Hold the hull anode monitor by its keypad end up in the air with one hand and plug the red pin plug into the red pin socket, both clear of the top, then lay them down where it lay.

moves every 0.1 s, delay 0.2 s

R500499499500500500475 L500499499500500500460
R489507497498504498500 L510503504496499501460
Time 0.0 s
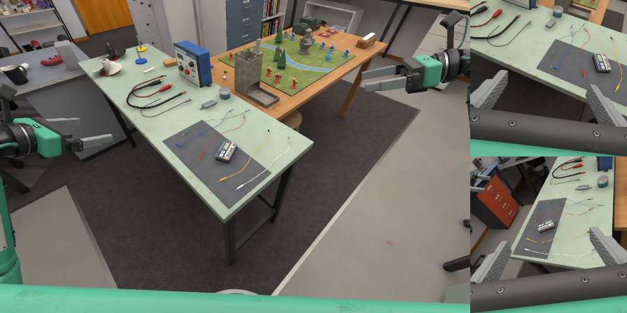C550 R583568368414539531542521589110e636605278 L410590347539550577587506452110e376638251

R471521495495511495500 L526509513489498503460
R459530494494516493500 L537514518484498505469e493480543
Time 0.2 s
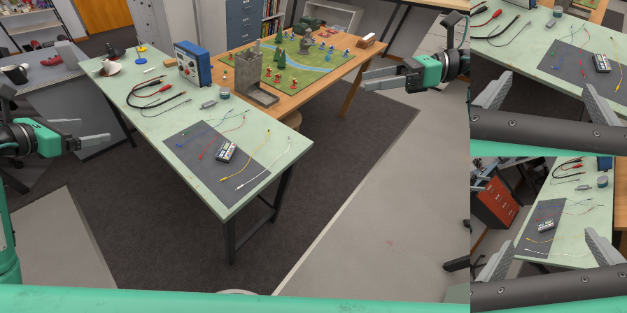C550 R582568368414540532542521588087e636605278 L410590347539551577587505452087e376638252

R456533494494517492500 L539516519483497505500e500481549
R456532493493517492500 L539518519484497505500e504481548
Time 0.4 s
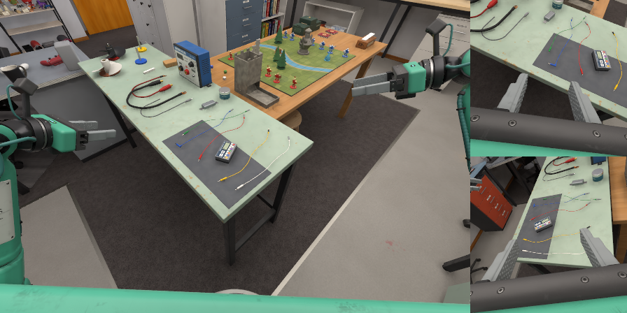C550 R575574367419545538551522583085e637606276 L417592350537559572588503453047e375635256

R456532492493517492500e492510504 L539519518484497505500e501477545
R457531492494518493500e486512509 L538521517484497505500e499472543
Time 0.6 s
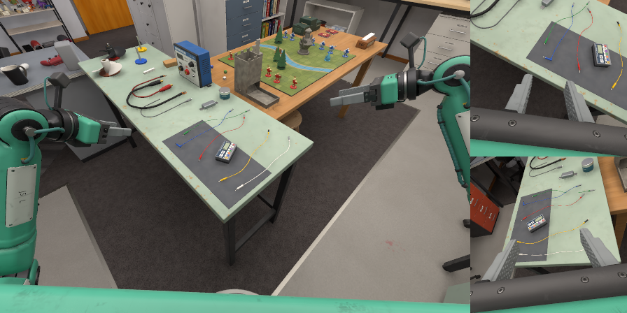C550 R566581366427551545562523575085e637608274 L425596354533568565589501455045e375631266

R457532493495518493500 L536522517485497505500e499469540
R457531493496518493500 L536524516485497505500e501468539
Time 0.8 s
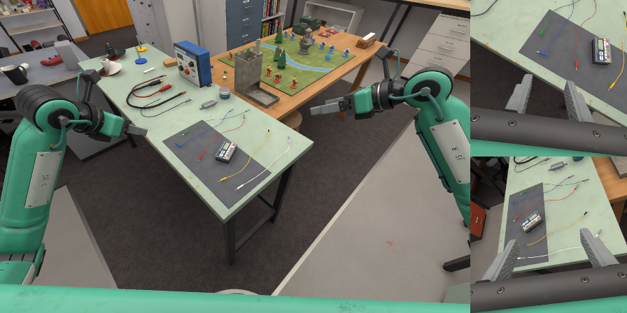C550 R557588365436557551572523565085e636609274 L433601358528577557590499457045e375627276

R457531492496518494500 L535526516485496505500e510473539
R457531492496519494500 L534528515486496505500e517480537
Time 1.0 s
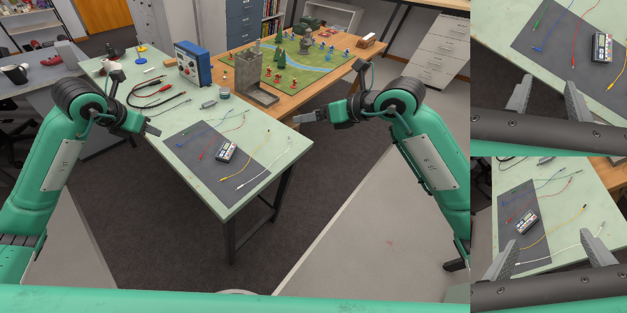C550 R548595364446562557581521554085e632612277 L440606362524584549591499459045e375621284

R458531492497519494500 L534528515486497505500e521482535
R458530492498519494500 L533529514487497505500e526486533
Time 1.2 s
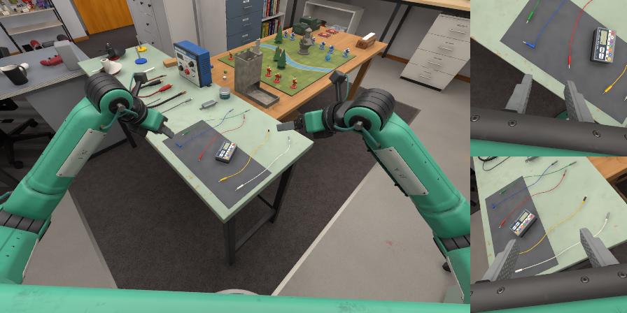C550 R539601363456566561588519543085e626616281 L447612365518590541593498462045e376615292

R458530492498519494500 L533530514487497505500e528487531
R458530492498520495500e455506526 L532531513488497505500e531490529
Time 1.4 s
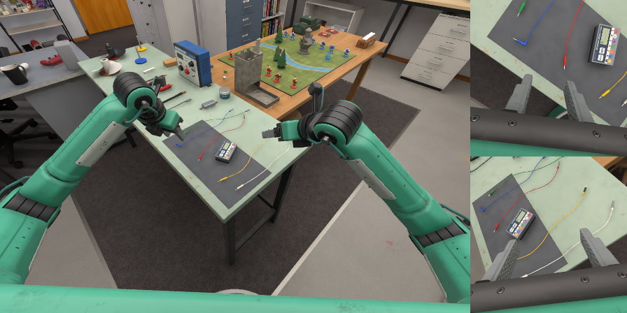C550 R530608361468569565594516530085e618620286 L454618368514594532594498465045e380611299

R458529492499519495500e461493530 L531530513488496505500e535493526
R469522493500514496500e473488525 L524523509491497504500e528495519
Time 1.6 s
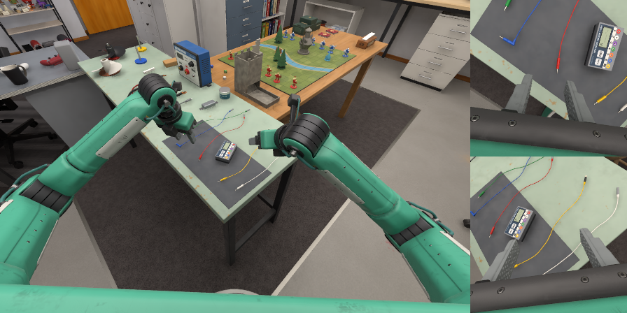C550 R521614360480571567598513516085e607624290 L460624372509597523594499467045e386608305

R486510496500507498500e487493513 L511510504496499502500e513496509
hold
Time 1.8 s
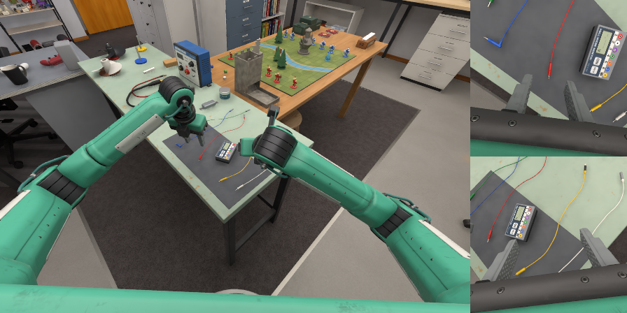C550 R513620358491572569600509503085e599623296 L467631374505599515595500470045e393607310

L500498498
hold
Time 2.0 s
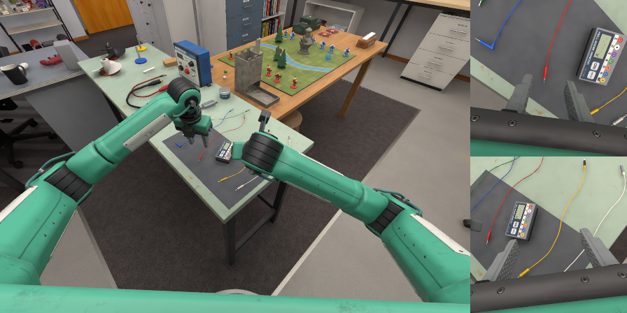C550 R511622358495572570600508499085e596622299 L468632375504599513595500470045e396606312

hold
L499513500500499500479
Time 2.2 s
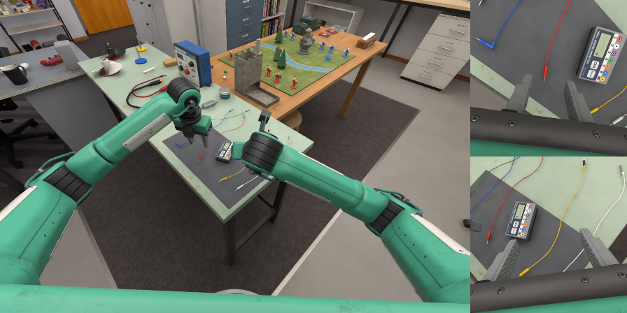C550 R511622358495572570600508499085e596622300 L468632375504599513595500470045e396606313

L498526500
L498531500500498500500
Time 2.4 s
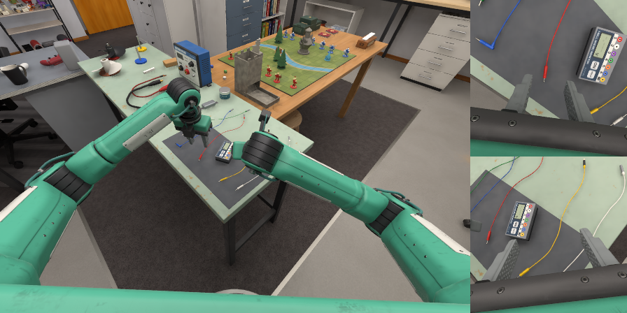C550 R511622358494572569600509499085e596622300 L468633375504599513595500470045e396606313

L499528500
L500523501
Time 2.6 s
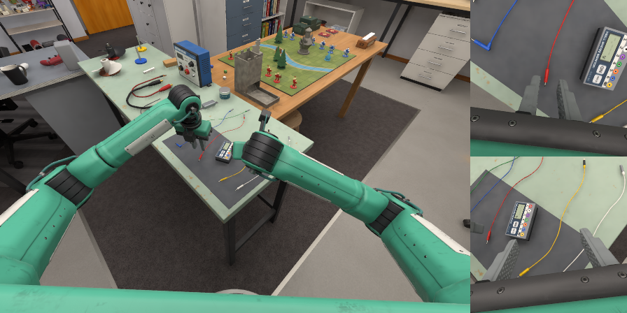C550 R511622358494572569600509499085e596622300 L467639375504599513596500471024e396608311

L500519500
L500514500
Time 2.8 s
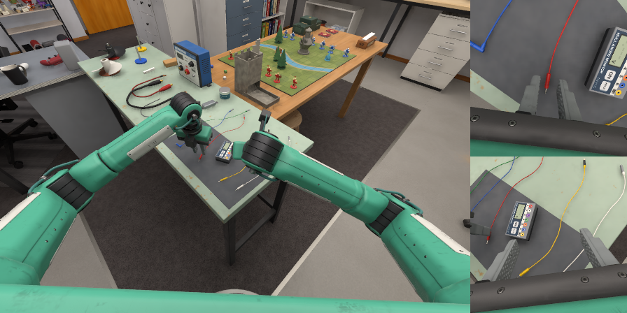C550 R511622358494572569600509499085e596622300 L467645375504599513596500472024e396610310

L500510500
L500506499500499500500
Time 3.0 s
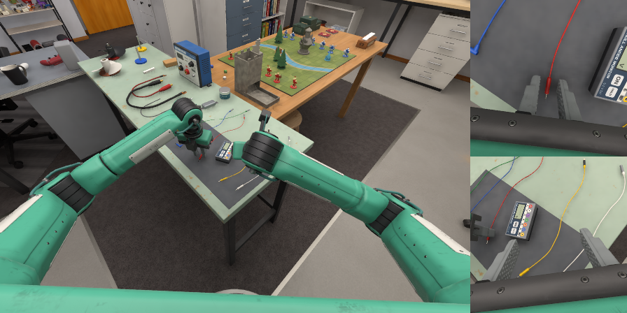C550 R511622358494572569600509499085e596622299 L467649376504599513596500472024e396611309

hold
hold
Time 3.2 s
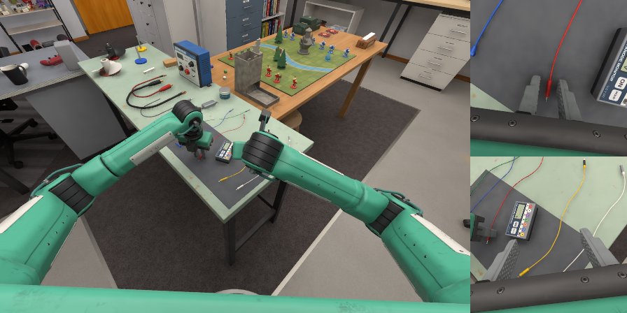C550 R511622358494572569600509499085e596622300 L467650376504599513596500472024e396612309

L501501499500500500476
L501500498
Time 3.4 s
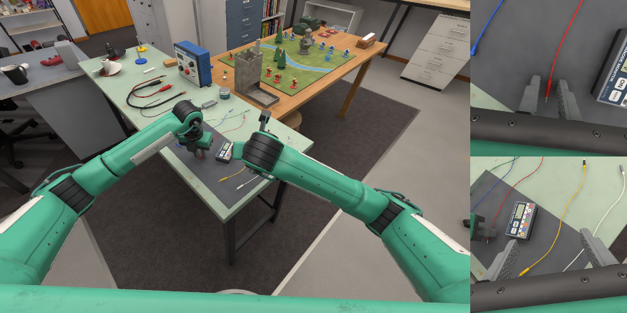C550 R511622358494572569600509499085e596622300 L467650376504599514596500473024e396612309

L501499498
hold
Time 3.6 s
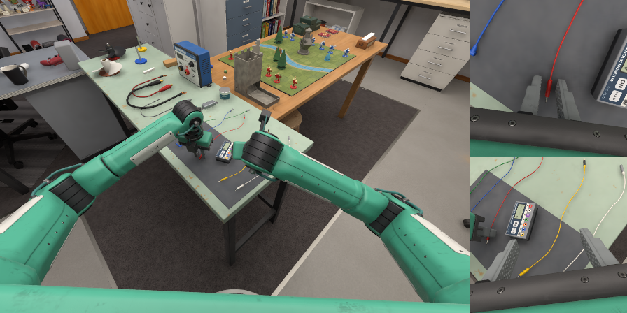C550 R511622358494572569600509499085e596622300 L467650376503599514596501473011e396612309

hold
hold
hold
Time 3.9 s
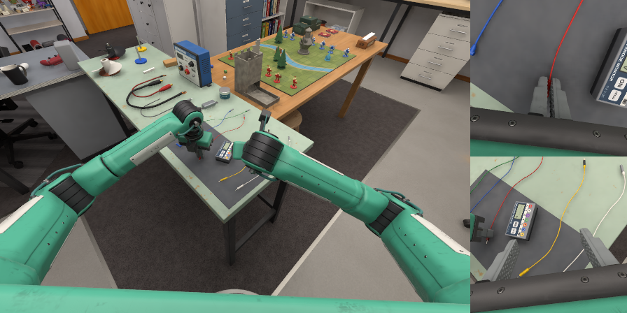C550 R511622358494572569600509499085e596622300 L467650376504599514596500473005e396612309

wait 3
L500498499
hold
hold
L501499499
L501497499
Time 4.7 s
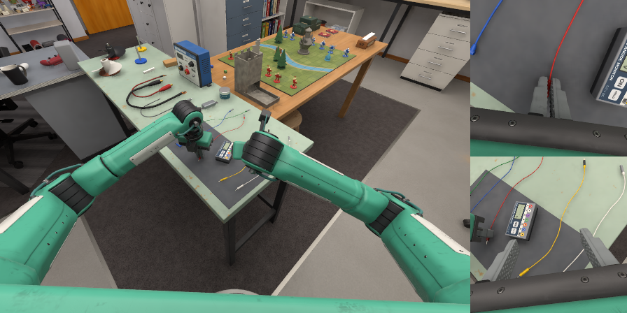C550 R511622358494572569600509499085e596622300 L467650376504599513596500473005e396612309

L502486500500501499500
L503474502500502498500
L509468508501505496500
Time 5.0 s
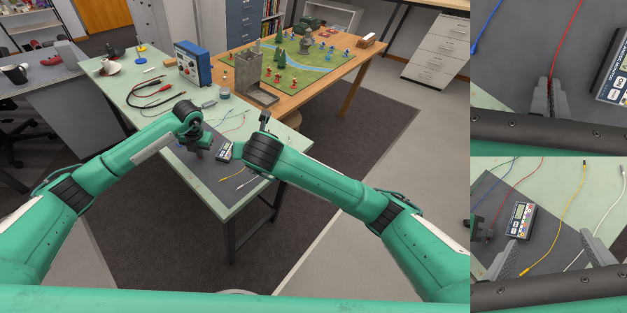C550 R511622358494572569600509499085e596622300 L467649376504599513596500473005e396612309

R499500500500501500500 L517469515502508493500
R489503506500506498500e489485517 L525470524503512490500
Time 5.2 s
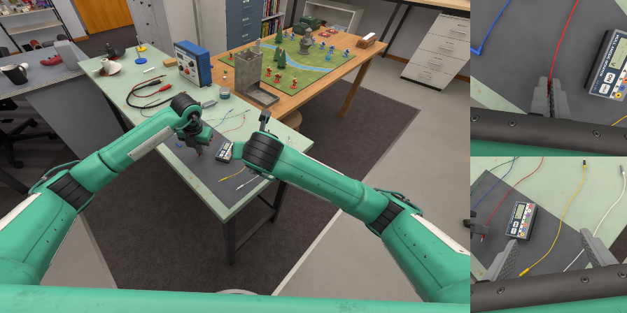C550 R511622358494572569600509499085e596622300 L468643376506599513596498471005e396610310

R478507512501511497500e478472531 L529472529503515488500
R472510516501513496500e469469533 L532473532503517486500
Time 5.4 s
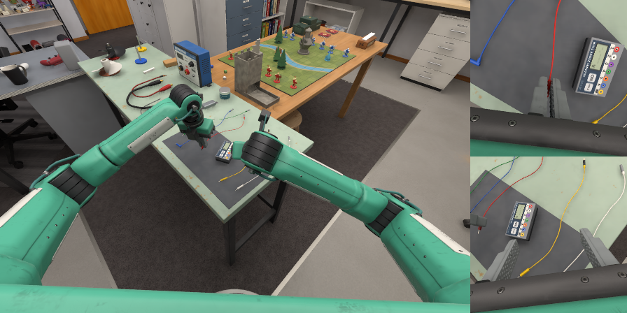C550 R510622358495572569600508498085e595622300 L472637380512598514593493465005e397608312

R473513515501513496500e464475527 L534472533504517485500
R474514514501513497500e462479522 L535471532504517485500
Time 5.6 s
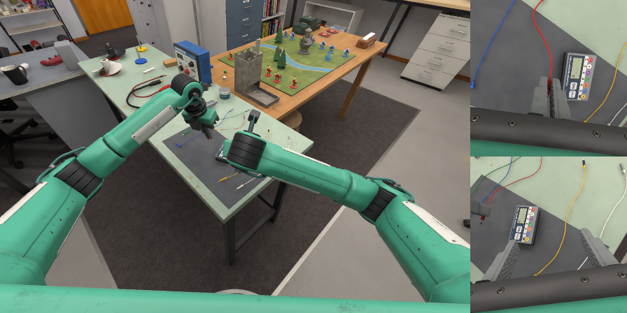C550 R505624362504571570599506489085e591616306 L478631387523596514588486454005e401605316

R475516513502513497500e461484517 L535472531504517485500
R475518513502512497500e460483515 L535472532504518485500
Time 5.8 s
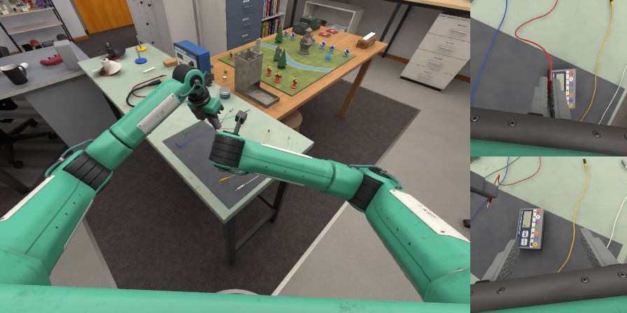C550 R499627365512571570598503480085e584610312 L486626394535593512579478443005e407603319

R477518512502511497500e463482512 L533473530504517486500
R486511507501507499500e476487508 L521482518503510491500
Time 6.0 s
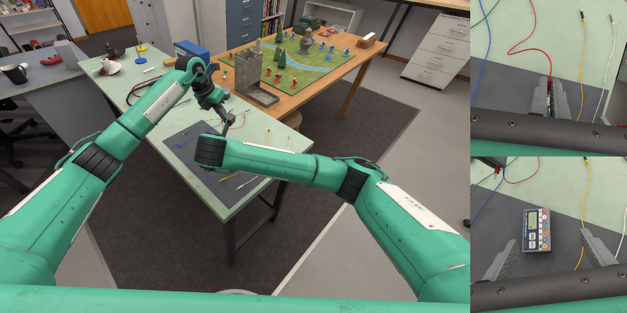C550 R494631368521569569596501470085e576607315 L493620400546589509568471433005e414599322

L509493505
L501498499501500499500
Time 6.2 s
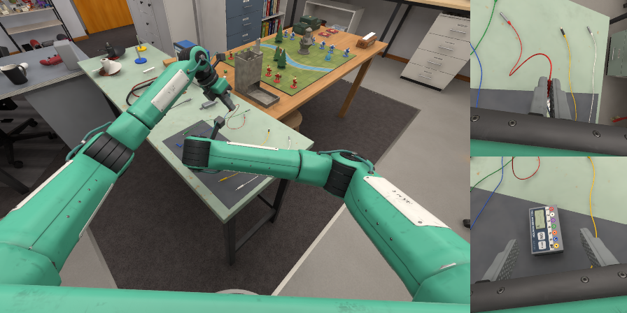C550 R489635370527568568593499463085e568603318 L500615406555584504557467425005e422595326

hold
hold
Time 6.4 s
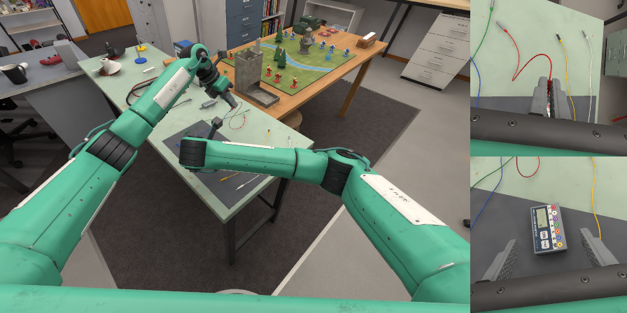C550 R489635371527568568593500462085e566602319 L500614407556583505556467424005e424593327

L500500499
hold
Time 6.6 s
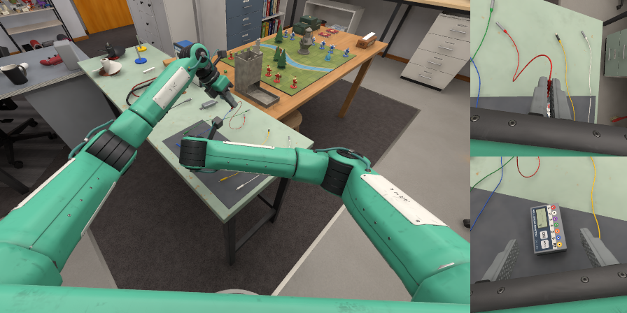C550 R489635371527568568593500463085e566602319 L500614407556583505556467424005e424594327

hold
hold
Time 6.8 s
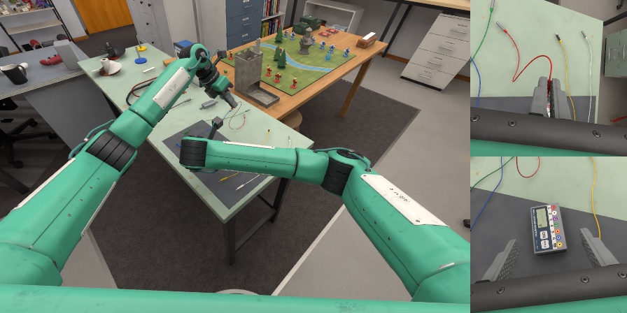C550 R489635371527568568593500463085e566602319 L500614407556583505556467424005e424594327

R501499499
hold
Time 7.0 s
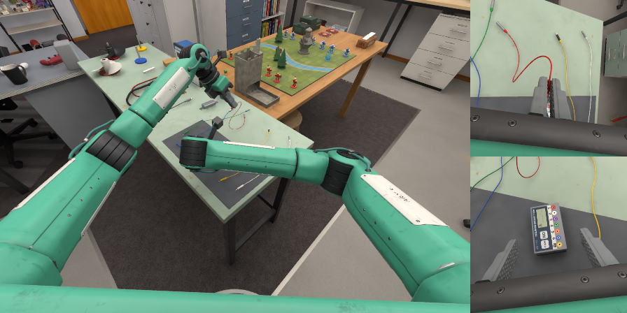C550 R489635371527568568593500463085e566602319 L500614407556583505556467424005e424594327

hold
hold
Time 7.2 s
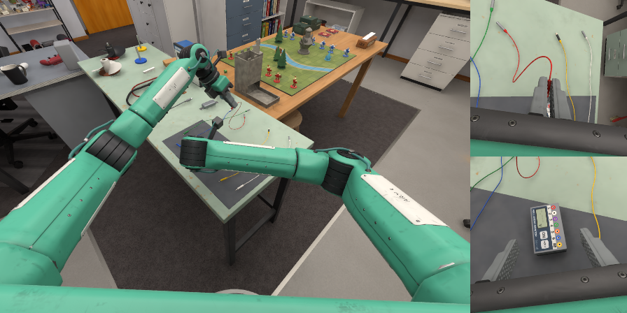C550 R489635371527568568593500463085e566602319 L500614407556583505556467424005e424594327

R502508506500500499487e500495502
R504517512e501490504
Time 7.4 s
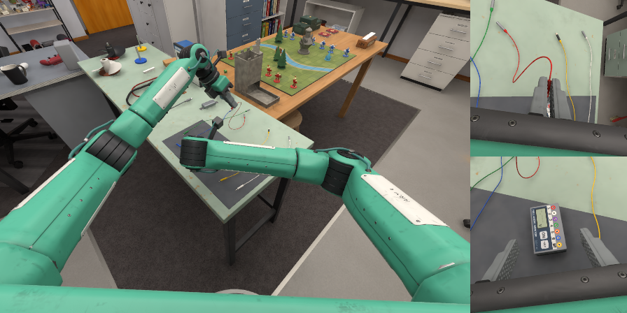C550 R489635371527568568593500463085e566602319 L500614407556583505556467424005e424594327

R505520515e502487505
R505518513e501487505
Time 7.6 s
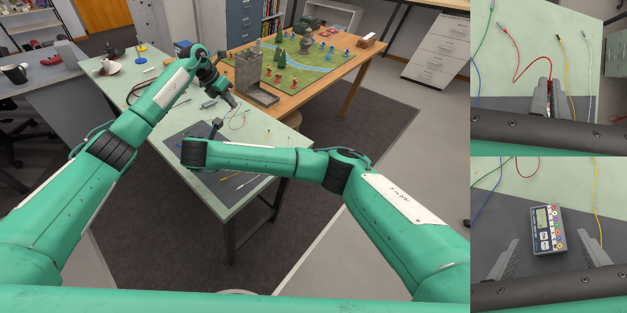C550 R489637372528568568593499463072e566601319 L500614407556583505556467424005e424594327

R504515510e500487505
R503512508e499487505
